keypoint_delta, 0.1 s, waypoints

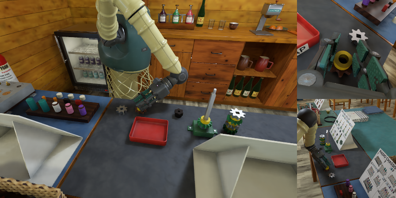R -40 451 569, -81 50 -32, -37 0 93, 35. Camera 500, 0 60 80, 100 0 0

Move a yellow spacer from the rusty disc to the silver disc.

R499489504497501508504501490
